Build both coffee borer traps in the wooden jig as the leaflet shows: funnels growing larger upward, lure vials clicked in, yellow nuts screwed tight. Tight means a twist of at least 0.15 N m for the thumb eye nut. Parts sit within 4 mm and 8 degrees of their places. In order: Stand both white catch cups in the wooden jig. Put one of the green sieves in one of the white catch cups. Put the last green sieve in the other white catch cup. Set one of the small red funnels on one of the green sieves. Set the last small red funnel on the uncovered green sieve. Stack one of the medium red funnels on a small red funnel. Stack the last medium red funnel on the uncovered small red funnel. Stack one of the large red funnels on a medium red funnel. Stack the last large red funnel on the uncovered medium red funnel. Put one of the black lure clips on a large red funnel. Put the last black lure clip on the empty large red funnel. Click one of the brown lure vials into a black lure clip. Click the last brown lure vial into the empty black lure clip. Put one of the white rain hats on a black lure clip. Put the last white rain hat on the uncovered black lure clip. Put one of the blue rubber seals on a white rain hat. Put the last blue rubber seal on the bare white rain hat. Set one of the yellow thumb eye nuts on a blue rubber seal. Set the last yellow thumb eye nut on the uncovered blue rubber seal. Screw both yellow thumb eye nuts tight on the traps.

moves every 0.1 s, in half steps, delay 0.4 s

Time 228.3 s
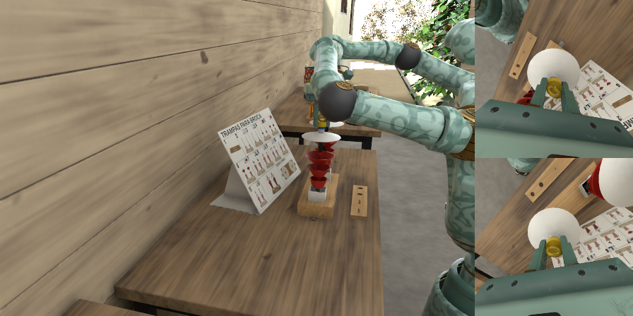C519 R581575587499600500430500428026e652528601 L568574543500600499400500495026e562542475

R502498501500594500500 L502498501500596500500
R502500501500616500500e496512505 L501498498499616502500
R502500499500618500500 L501498498499616502500
R502500499500618500500 L500498500500618500500
R502500499500618500500 L502498501500618500500
R502500501500618500500 L502498501502618501500
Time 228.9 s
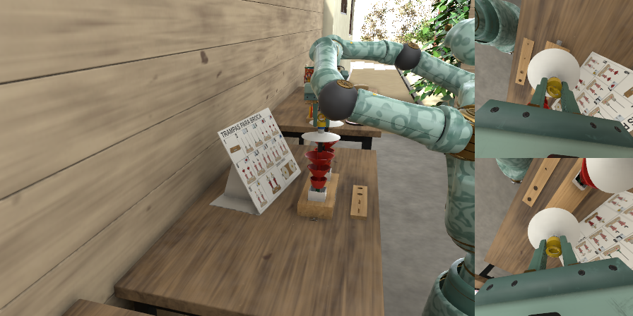C519 R581575587500600500407500464026e652529601 L569575543500600500407500538026e562540474

R502500501500618500500 L502498501501618502500
R500500500500618500500 L500498500501618502500
R500500500500618500500 L500498500500618500500
R502500499500618500500 L501498498500616500500
R502500499500618500500 L502498501500618500500
